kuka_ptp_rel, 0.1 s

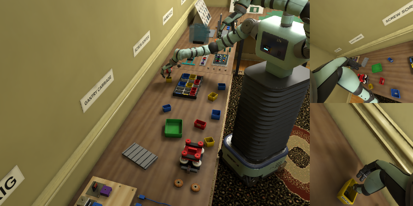R joints 30 43 -4 70 45 -74 52, 572 -496 48, 0 0 -100, 87 -50 0, 16, tips 13 25 104, 20 54 105, 5 54 105. L joints 140 43 -91 88 131 -98 103, 468 -10 514, 0 1 -100, -100 0 0, 81, tips 13 10 103, 18 -89 104, 3 -90 105. Torso joints 267. Base. Camera 1332 927 985, -33 -73 -59, -89 45 -4

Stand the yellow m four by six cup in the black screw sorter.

R: PTP_REL {A1 0.01, A2 -0.17, A3 -0.21, A4 -0.58, A5 -0.23, A6 0.79, A7 -0.43}
R: GRIP(8.2)
R: SET_thumb({thumb_x 0.0, thumb_y 1.5, thumb_z 0.0})
R: SET_index({index_x 0.0, index_y -1.5, index_z 0.0})
R: SET_middle({middle_x 0.0, middle_y -1.5, middle_z 0.0})
